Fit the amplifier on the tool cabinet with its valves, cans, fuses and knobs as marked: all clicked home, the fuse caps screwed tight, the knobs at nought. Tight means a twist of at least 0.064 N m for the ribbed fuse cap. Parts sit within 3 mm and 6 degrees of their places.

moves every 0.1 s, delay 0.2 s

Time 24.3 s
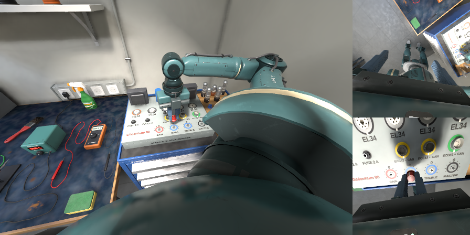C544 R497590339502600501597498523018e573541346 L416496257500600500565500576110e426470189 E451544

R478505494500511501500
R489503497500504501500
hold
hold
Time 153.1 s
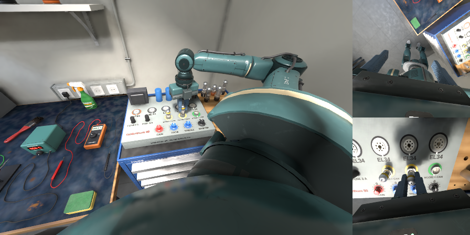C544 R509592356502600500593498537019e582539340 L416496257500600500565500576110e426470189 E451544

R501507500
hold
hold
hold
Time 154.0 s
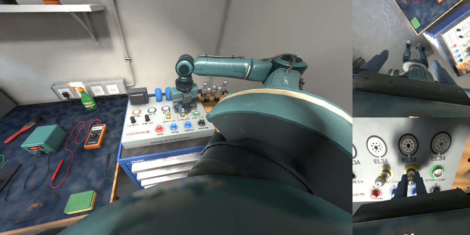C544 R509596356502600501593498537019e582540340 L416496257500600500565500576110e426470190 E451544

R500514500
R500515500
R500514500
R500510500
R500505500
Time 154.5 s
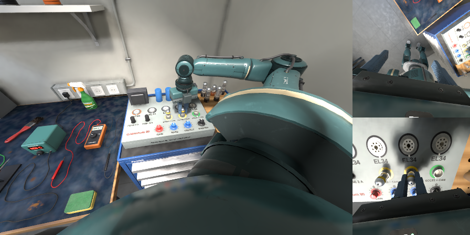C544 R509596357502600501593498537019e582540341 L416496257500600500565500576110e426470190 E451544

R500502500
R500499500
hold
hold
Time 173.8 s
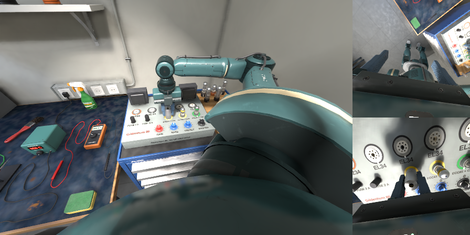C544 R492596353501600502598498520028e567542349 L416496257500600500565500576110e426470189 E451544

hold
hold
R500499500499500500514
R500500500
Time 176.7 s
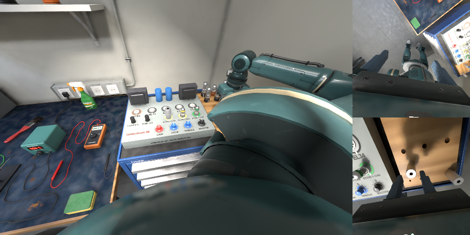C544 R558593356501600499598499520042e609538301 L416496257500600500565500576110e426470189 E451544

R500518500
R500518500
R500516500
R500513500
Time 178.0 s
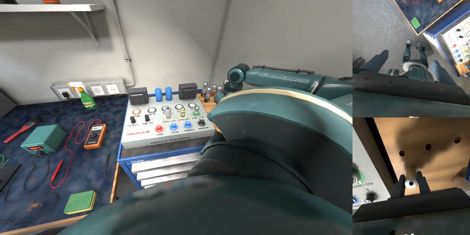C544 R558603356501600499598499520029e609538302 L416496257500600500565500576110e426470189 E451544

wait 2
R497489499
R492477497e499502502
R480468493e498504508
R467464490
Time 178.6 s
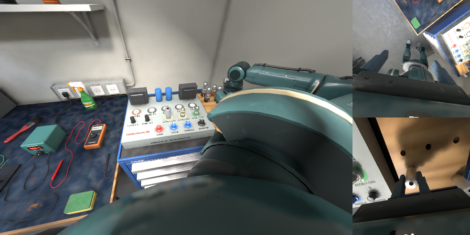C544 R557600356501600499598499520028e609538302 L416496257500600500565500576110e426470189 E451544

R457464491
R450466493
R445471497
R443477501500500500500
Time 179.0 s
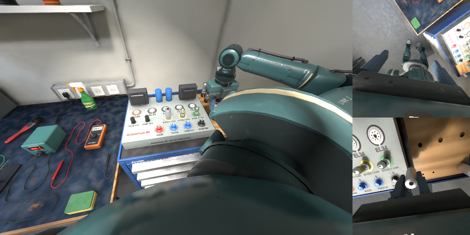C544 R542585352502600500598498520028e606539310 L416497257500600500565500576110e426470189 E451544

R445484506
R450491510
R462498510
R476502508
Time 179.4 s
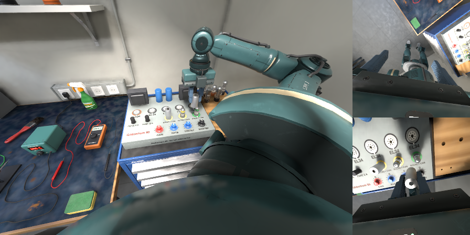C544 R519576354503600500598497520028e591538332 L416497257500600500565500576110e426470189 E451544

R489502504
R497501501
hold
hold
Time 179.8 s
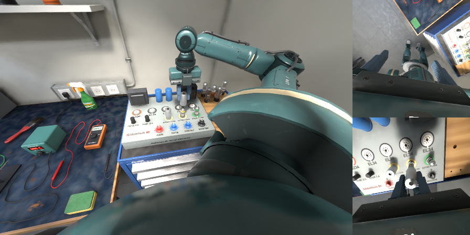C544 R509577356502600501598498520028e580538341 L416497257500600500565500576110e426470189 E451544

R500508500
R500516500
R501521500
R501522500
R500522500
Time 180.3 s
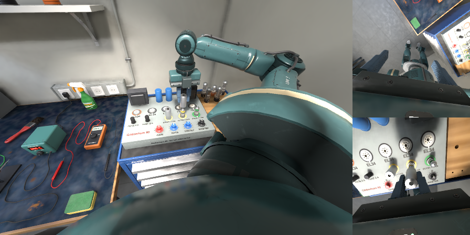C544 R509580356502600500598498520028e581539341 L416497257500600500565500576110e426470189 E451544

R500521500
R500516500
R500512501
R500511500
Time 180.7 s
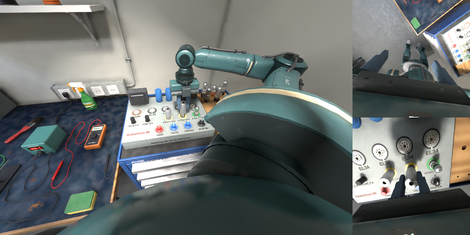C544 R509590356502600500598498520028e582539340 L416497257500600500565500576110e426470189 E451544

R500511500
hold
R500502500
hold
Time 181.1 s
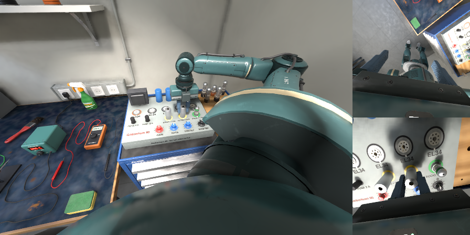C544 R509595356502600500598498520028e582539340 L416497257500600500565500576110e426470189 E451544

hold
R500505500
R500507500
R500510500
R501512500
R501514500
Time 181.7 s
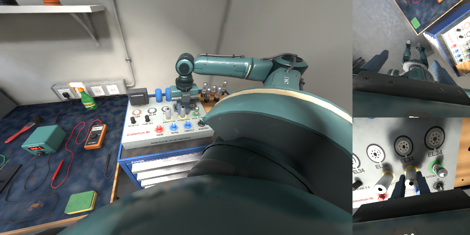C544 R509595356502600501598498520028e582539340 L416497257500600500565500576110e426470189 E451544

R501515500
R501513501
hold
hold
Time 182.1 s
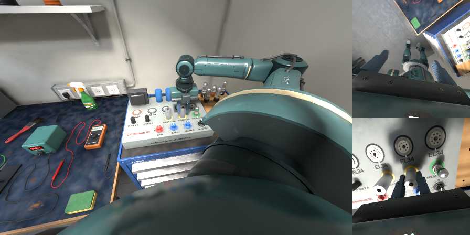C544 R509596356501600501598498520028e582539340 L416497257500600500565500576110e426470189 E451544

hold
R500513501
R500514501
R501515501
R501516501
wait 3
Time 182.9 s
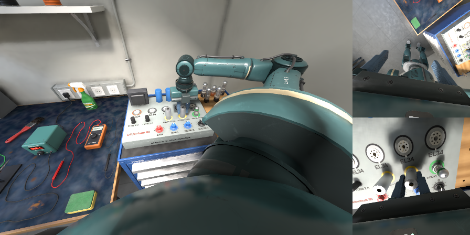C544 R509596357501600501598499520028e582540341 L416497257500600500565500576110e426470190 E451544

R501511501
R501506501
R500502501
R500500501
R500499501
hold
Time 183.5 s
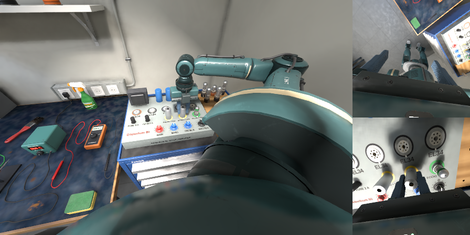C544 R509596356501600501598498520028e582539340 L416496257500600500565500576110e426470189 E451544

hold
R500500501499500499515
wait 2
R500499500
R501489500
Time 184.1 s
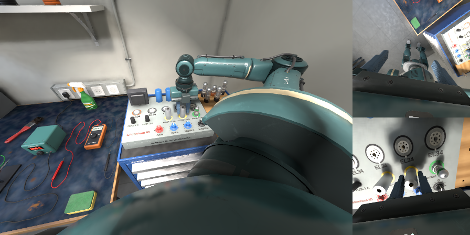C544 R509596356502600501598498520038e582539340 L416496257500600500565500576110e426470189 E451544

R501479500
R501474500
R503475499
R514483498e511500491
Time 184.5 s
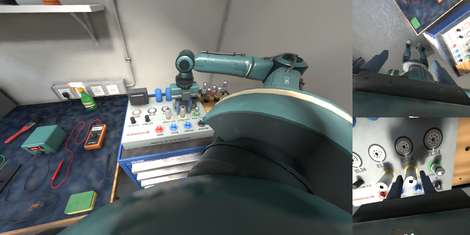C544 R510591356502600500598498520043e582539340 L416497257500600500565500576110e426470189 E451544

R528493497e523500482
R542499496e534501469
R551501495
R556502495
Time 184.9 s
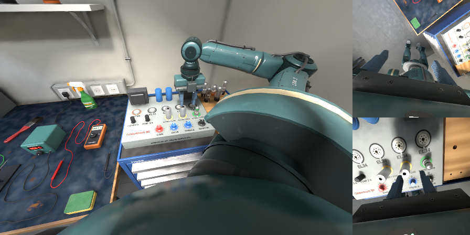C544 R516583356502600501598498520043e587538336 L415496257500600500565500576110e426470189 E451544

R557503495
R558504494e528502448
R558504494
R557505495500501500500
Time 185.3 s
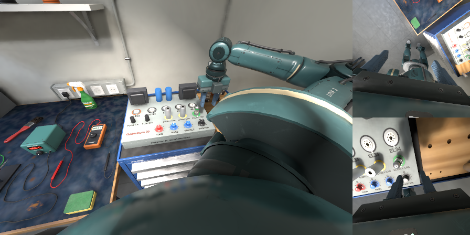C544 R539583354502600500598498520043e603537316 L416496257500600500565500576110e426470189 E451544

R558506495
R558506495e508503458
R556507495e505506464
R551509495
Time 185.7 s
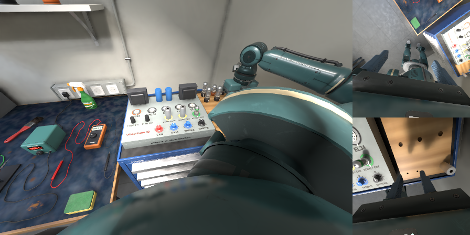C544 R561586352501600499598499519043e611538293 L416496257500600500565500576110e426470189 E451544

R544511496
R531512497
R519511499
R509507500
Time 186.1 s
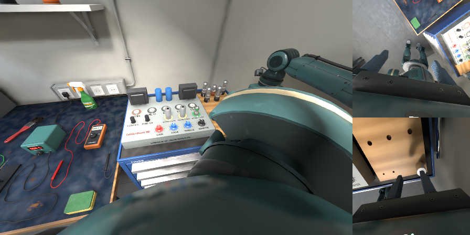C544 R587590349501600499598499519043e612540280 L416496257500600500565500576110e426470189 E451544

R502502500
hold
hold
R500507500
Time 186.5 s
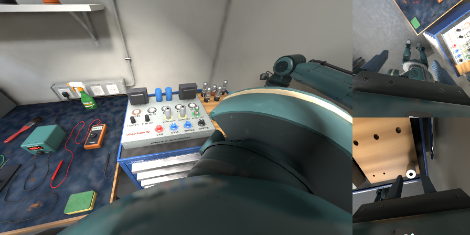C544 R592593349501600499598499519043e612540277 L416496257500600500565500576110e426470189 E451544

R500515500
R500518500
R500518500e500507499
R500516500e500507499
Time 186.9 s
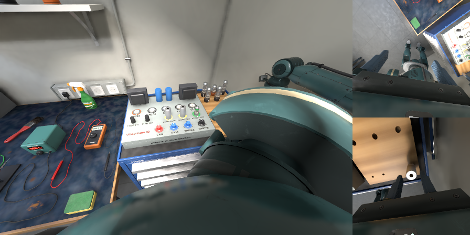C544 R592596349501600499598499519043e613541277 L416496257500600500565500576110e426470189 E451544

R500513500e500506500
R500507500
hold
R500499500500500500460
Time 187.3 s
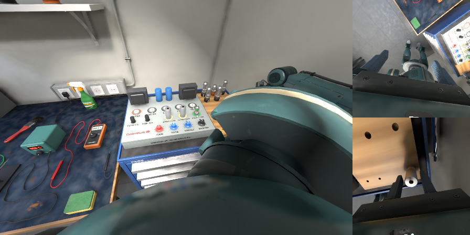C544 R592602349501600499598499520043e612543277 L416495257500600500565500576110e426470189 E451544

R500500500500500500460
R500500500500500500463
hold
hold
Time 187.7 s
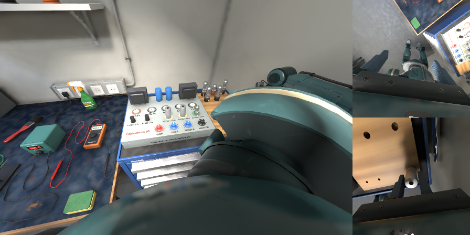C544 R592602349501600499598499520029e612543277 L416495257500600500565500576110e426470189 E451544

hold
R497489500
R491477501
R477470504
R462469507e499494523
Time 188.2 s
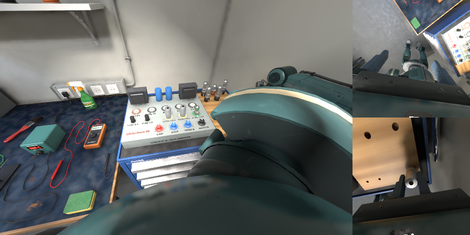C544 R591600349501600499598499519028e612542277 L416495257500600500565500576110e426470189 E451544

R451472508e499496532
R444476509e497497539
R442480509e492496546 Le501500500
R441481510e488495549
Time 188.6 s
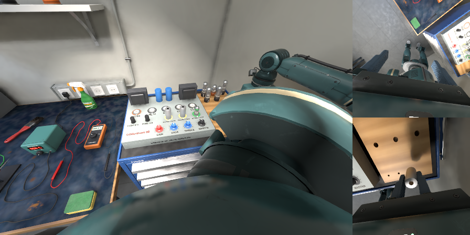C544 R576588351502600499598498519028e612540286 L416496257500600500565500576110e426470189 E451544

R441484510e482496553
R441485510e477500555
R444487509
R449490508
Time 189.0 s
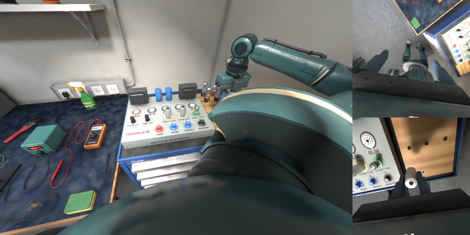C544 R551580355503600500598498519028e607538308 L416496257500600500565500576110e426470189 E451544

R462495506
R475498504
R488500502
R496500501
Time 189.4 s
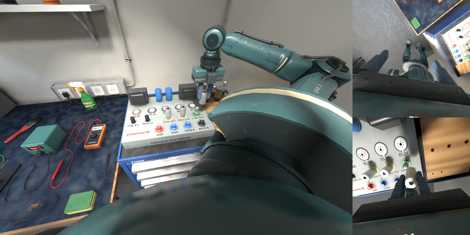C544 R530576359503600500598497519028e595538327 L416496257500600500565500576110e426470189 E451544

hold
hold
R501508500
R501516500
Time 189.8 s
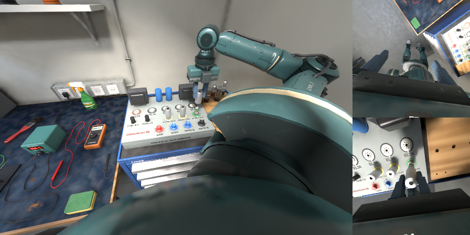C544 R526576359502600500598498519028e593538330 L416496257500600500565500576110e426470189 E451544

R501521500
R500522500
R500522500
R500520499
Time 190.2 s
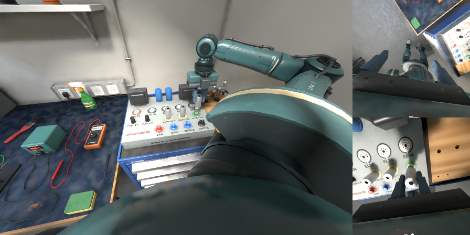C544 R526582359502600500598498519028e594537329 L416496257500600500565500576110e426470189 E451544

R501516500
R501512500
R500511500
R500511500
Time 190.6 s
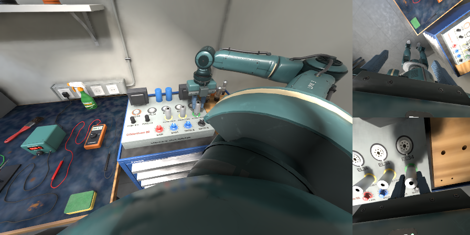C544 R527591359502600500598498519028e594537328 L416496257500600500565500576110e426470189 E451544

R500507500
R500502500
hold
hold
R500504500
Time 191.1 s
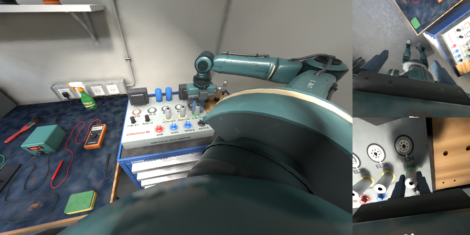C544 R527594359502600500598498519028e594537328 L416496257500600500565500576110e426470189 E451544

R500507500
R500510500
R500512500
R501513501
R501514500
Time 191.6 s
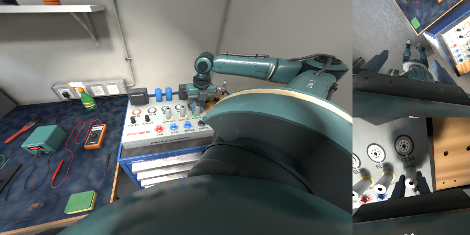C544 R526595359502600501598498519028e594537329 L416496257500600500565500576110e426470189 E451544

R501514500
hold
hold
hold
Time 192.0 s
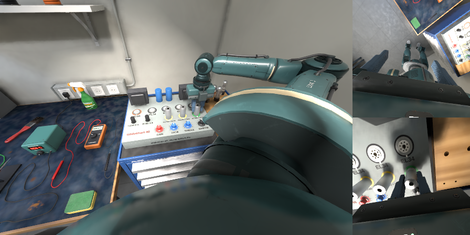C544 R526595360501600501598498519029e594537329 L416496257500600500565500576110e426470190 E451544

R501513500
R501514500
R501514500
R501514500
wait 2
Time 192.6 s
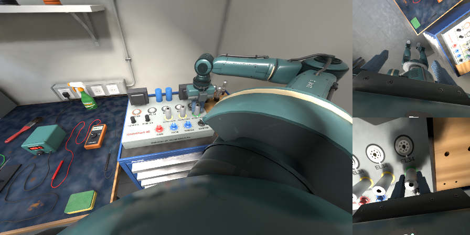C544 R526596360501600501598498519029e594537329 L416496257500600500565500576110e426470190 E451544

hold
R501513500
R501514500
R501515500
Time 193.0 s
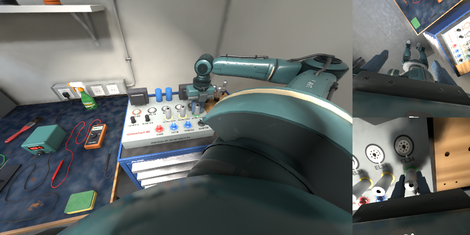C544 R526596360501600501598498519028e594537329 L416496257500600500565500576110e426470190 E451544

hold
hold
hold
hold
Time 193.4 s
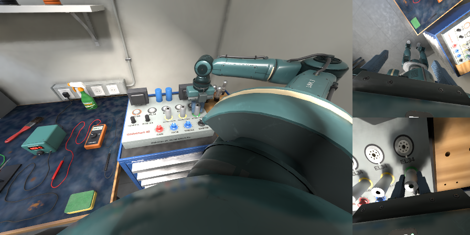C544 R526597360501600501598498519028e594536329 L416496257500600500565500576110e426470190 E451544

R501509500
R501505500
R501502500
R501499500e500505501
